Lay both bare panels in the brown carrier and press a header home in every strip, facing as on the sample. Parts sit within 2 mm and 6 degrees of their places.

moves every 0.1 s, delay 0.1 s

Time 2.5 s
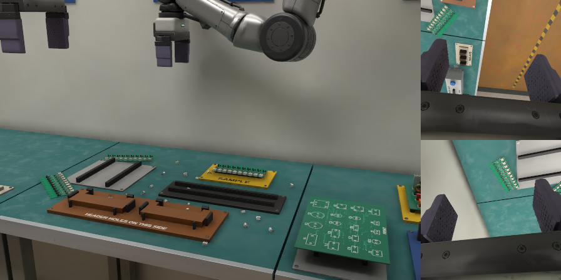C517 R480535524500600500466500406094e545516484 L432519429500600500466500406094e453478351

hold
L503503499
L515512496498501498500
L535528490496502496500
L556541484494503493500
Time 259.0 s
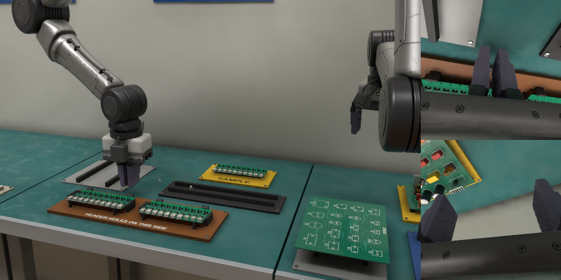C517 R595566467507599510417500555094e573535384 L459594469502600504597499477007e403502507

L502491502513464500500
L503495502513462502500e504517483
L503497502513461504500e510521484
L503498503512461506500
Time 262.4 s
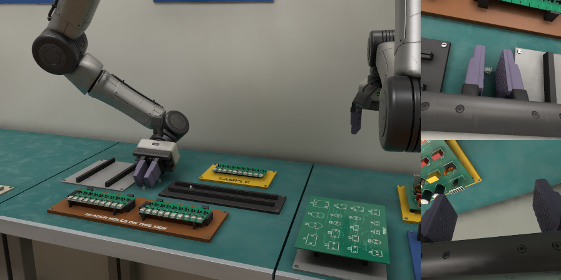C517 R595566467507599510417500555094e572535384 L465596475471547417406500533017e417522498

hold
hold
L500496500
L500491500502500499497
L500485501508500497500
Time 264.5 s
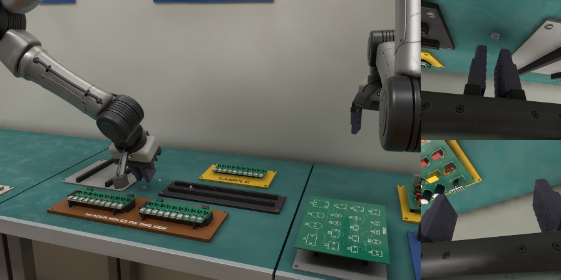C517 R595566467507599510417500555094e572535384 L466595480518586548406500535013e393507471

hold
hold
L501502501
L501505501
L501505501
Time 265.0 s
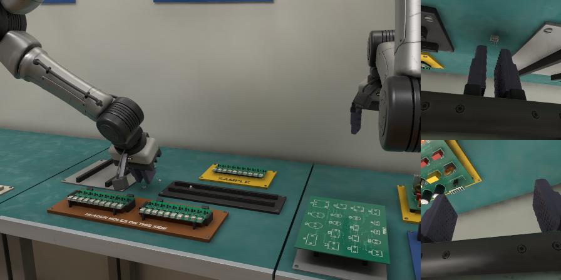C517 R595566467507599510417500555094e572535384 L467595480518586548406500535013e393507471

L500503500
L500502500
hold
L500500500
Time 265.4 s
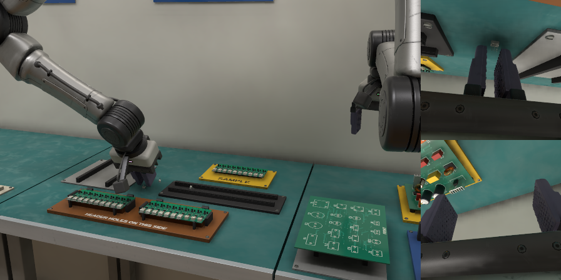C517 R595566467507599510417500555094e572535384 L467597480518586548406500535013e394508470

hold
hold
L499500500
L499499500500499500497
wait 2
L500500500500500500497
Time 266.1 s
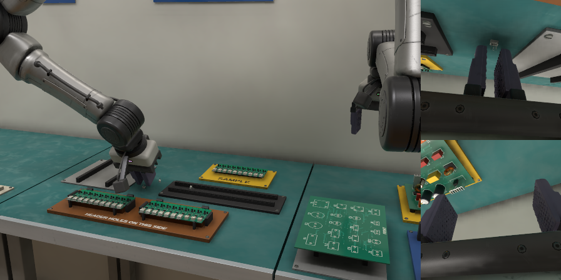C517 R595566467507599510417500555094e572535384 L466596480518586548406500534011e394508470

hold
L500501500500500500497
hold
hold
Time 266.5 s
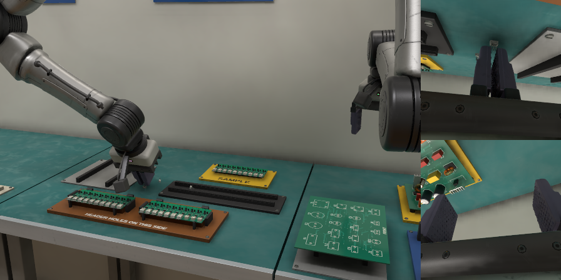C517 R595566467507599510417500555094e573535384 L466596480518586548406500534005e394508470

hold
L500498501
L500496501500500500509
L500494499498498501500
L500492498496496502500
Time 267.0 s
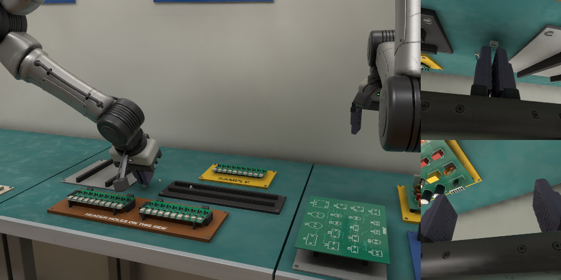C517 R595566467507599510417500555094e572535384 L466596480518586548406500534005e394507471

L501493496492491502500
L500495495488486503500
L501498493482481503500
L501502491478477502500
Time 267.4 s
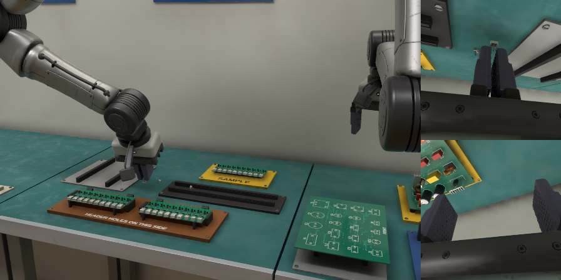C517 R595566467507599510417500555094e572535384 L466593479509591540402500521005e394507471

L501505492479478501500
L501506493483482500500e504504508
L500508495488487500500
L500508498493492499500
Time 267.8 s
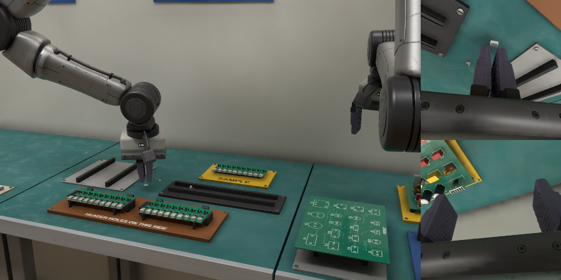C517 R595566467507599510417500555094e572535384 L467594475500599515400501493005e395509473

L500507499496497499500
L500506499
L500504501500500500500
L500502503
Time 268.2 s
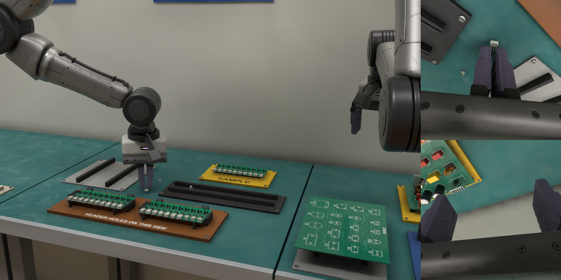C517 R595566467507599510417500555094e573535384 L467598474499600505401500483005e396510474

L499502505
L498502506
L498502506
L499502506
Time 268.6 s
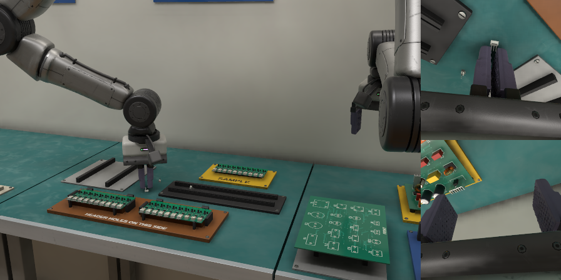C517 R595566467507599510417500555094e573535384 L467598476499600505401500483005e397510474

L499502505
L499502505
L499502504
L500502503
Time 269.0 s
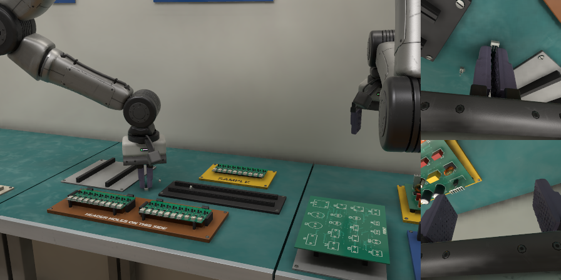C517 R595566467507599510417500555094e573535384 L466599478499600505401500483005e397510475

hold
L500500501500500500514
hold
hold
